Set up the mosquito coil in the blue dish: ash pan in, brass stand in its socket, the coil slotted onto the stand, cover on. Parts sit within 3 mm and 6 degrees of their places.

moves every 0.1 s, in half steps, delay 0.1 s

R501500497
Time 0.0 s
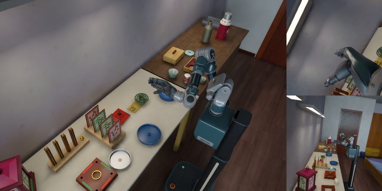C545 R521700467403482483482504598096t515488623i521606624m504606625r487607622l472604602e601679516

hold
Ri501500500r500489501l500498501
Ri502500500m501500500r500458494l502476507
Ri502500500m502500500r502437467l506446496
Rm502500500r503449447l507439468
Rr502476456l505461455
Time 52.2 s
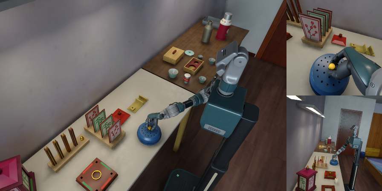C545 R520796466470589464422499563018t514522625i523555626m507555625r490543556l478542551e623763514

hold
Rt503523494i498488495m498491496
R501500497t501508499i500496499m499497499
R501498497t500499500i500501500m500501500
R501496497t500499500i499501500m501501500
R501488497t500498500i499502500m501502500
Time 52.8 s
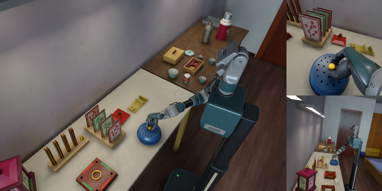C545 R520796467470589464422499563020t515521625i524556627m506556626r490543556l478542551e623763514

R501474497t500498500i499502500m501502500
R504458499t500496499i499506499m500507499r500499501l500499501
R511446501t500494499i500515499m500514499r500499502l500500503
R524434509t500493499m499516500r500498506l500499504
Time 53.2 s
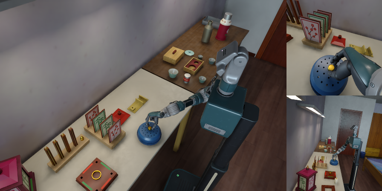C545 R521789467470589465422499563029t514517625i522560626m507561625r490542556l478541552e622762515

R537430515t501498500i501513500r500499504e514474535
R544438519t501502501i501506500r500497504l501498505
R544450517t501505500r500498503l501498503
R534466512t500504500r500499503l501499503
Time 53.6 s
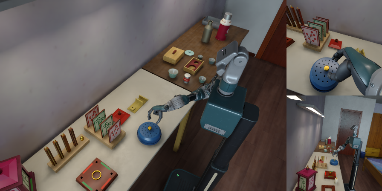C545 R529776470470589465422499563046t515514625i524575626m507575625r490540562l478540557e626757522

R522478508
R511490501r500500502l500500501
Rr500501502l500500501
hold
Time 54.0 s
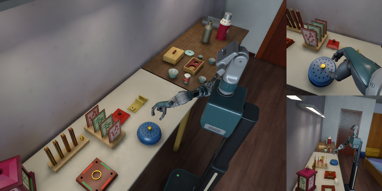C545 R533772472470589465422499563043t515518624i524575626m507575625r490540565l479539559e628755524

R501500497
hold
hold
hold
hold
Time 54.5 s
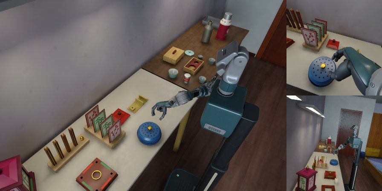C545 R533772472470589465422499563043t515518624i524575626m507575625r490540566l479539560e628755524

hold
hold
hold
hold
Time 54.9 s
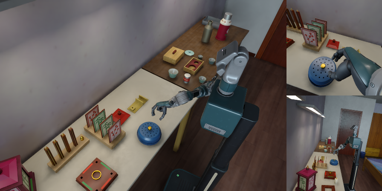C545 R533772472470589465422499563043t515518624i524575626m507575625r490540566l479539560e628755524

hold
hold
hold
hold
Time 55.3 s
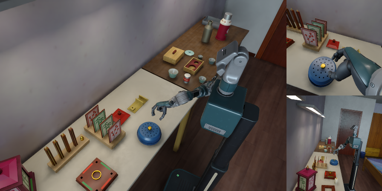C545 R533772472470589465422499563043t515518624i524575626m507575625r490540566l479539560e628755524

done
